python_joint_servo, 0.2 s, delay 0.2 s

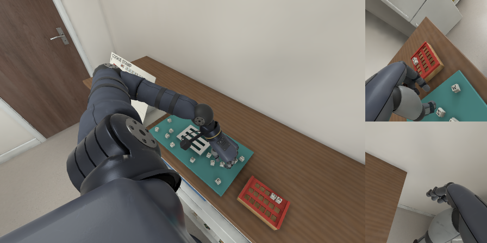R joints 113 52 -75 114 84 -97 61, 485 -199 471, 0 0 -100, 100 0 0, 96, tips 15 -12 123, 21 106 124, 4 106 125, -13 107 122, -28 104 102. L joints 33 81 -57 132 78 -41 -34, 363 230 122, 17 5 -98, -25 97 0, 10, tips 15 -29 125, 15 -65 126, 6 -44 74, -10 -40 66, -21 -39 60. Torso joints 821. Base. Head 59 47. Camera 91 68 652, 35 58 -73, 85 -52 0
right.servo_j([1.980, 0.902, -1.305, 1.984, 1.470, -1.701, 1.057])
right.gripper.move(0.096)
right.move_thumb(0.015, -0.012, 0.123)
right.move_index(0.021, 0.106, 0.124)
right.move_middle(0.004, 0.106, 0.125)
right.move_ring(-0.013, 0.107, 0.122)
right.move_little(-0.028, 0.104, 0.102)
left.servo_j([0.570, 1.419, -0.998, 2.312, 1.370, -0.709, -0.590])
left.gripper.move(0.010)
left.move_thumb(0.015, -0.029, 0.125)
left.move_index(0.015, -0.065, 0.126)
left.move_middle(0.006, -0.044, 0.074)
left.move_ring(-0.010, -0.040, 0.066)
left.move_little(-0.021, -0.039, 0.060)
torso.move(0.821)
base.move(0.000, 0.000, 0.000)
head.move(1.025, 0.823)

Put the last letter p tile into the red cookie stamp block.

right.servo_j([1.981, 0.901, -1.306, 1.986, 1.469, -1.703, 1.060])
left.servo_j([0.642, 1.841, -1.374, 2.418, 0.704, -0.324, 0.297])
head.move(1.024, 0.823)
